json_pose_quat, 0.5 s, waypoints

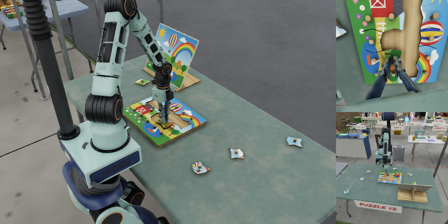R 386 161 53, -1 0 -100, 97 23 -1, 12. Base. Camera -312 -888 1019, 46 66 -59, 81 -59 -3
{"arm": {"position": [0.386, 0.161, 0.053], "rotation": [0.003, -0.622, -0.783, 0.003], "gripper": 0.012}, "base": [0.000, 0.000, 0.000]}

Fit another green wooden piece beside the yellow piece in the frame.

{"arm": {"position": [0.385, 0.159, 0.044], "rotation": [0.003, -0.621, -0.784, 0.003], "gripper": 0.000}}
